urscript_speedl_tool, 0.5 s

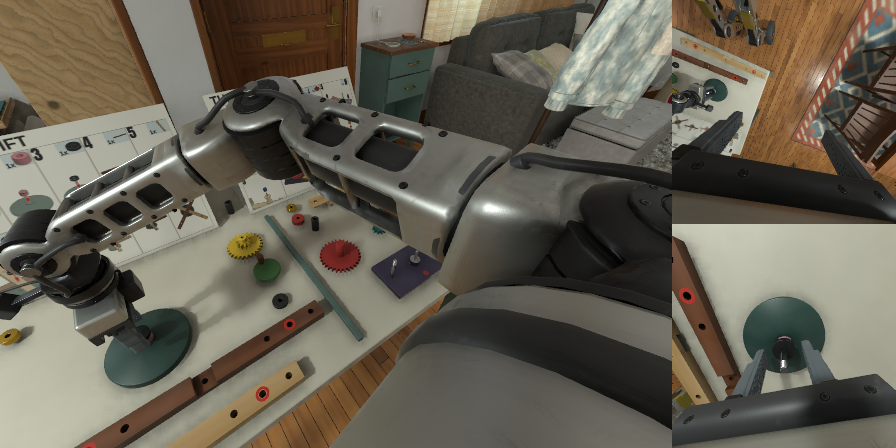R -326 442 212, 0 100 0, -61 0 80, 48. L -499 -45 -157, 0 100 0, -71 0 -71, 110. Base. Head -45 44. Camera 502, 0 69 72, 100 0 0

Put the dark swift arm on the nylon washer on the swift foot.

speedl(in_tool([-0.066, -0.091, -0.128, 0.01, -0.01, 0.02]), a=5) # right
rq_move(143) # right
speedl(in_tool([0.000, 0.000, 0.000, 0.00, 0.00, 0.00]), a=5) # left
rq_move(0) # left
set_base([0.000, 0.000, 0.000])
set_head([0.00, 0.00])
